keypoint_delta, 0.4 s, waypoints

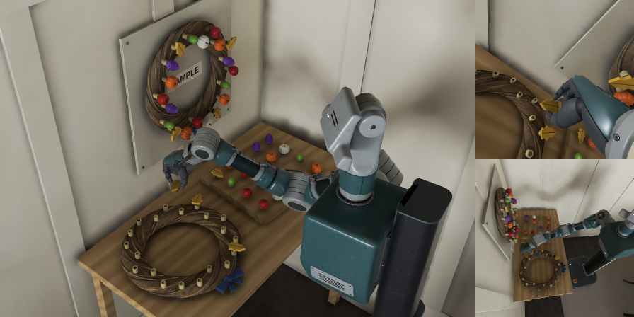R -184 1168 1340, -3 100 1, -80 -3 60, 18, tips 15 24 125, 15 69 126, 7 44 66, -10 41 59, -22 40 53. Base. Camera 1317, 0 62 78, 100 0 0

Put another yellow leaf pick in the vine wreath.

R373505400484500505525501501t500507499i501494499m500500501r500500500l501499500 B500500500
